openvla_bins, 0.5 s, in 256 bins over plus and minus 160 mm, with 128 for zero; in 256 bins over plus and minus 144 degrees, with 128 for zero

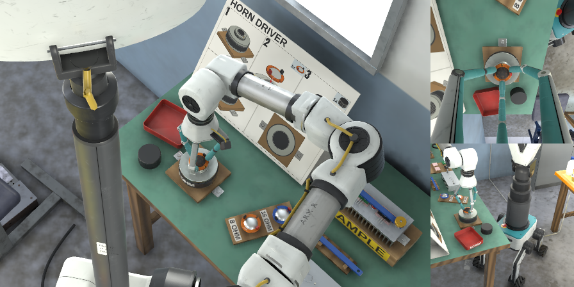R -40 39 1768, -4 50 87, -96 21 -16, 35, tips 0 -22 198, 21 13 199, -21 12 199. Camera 1630, 3 -50 -87

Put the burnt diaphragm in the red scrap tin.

104 78 138 129 116 107 29 128 125 129 132 130 129 124 130 129
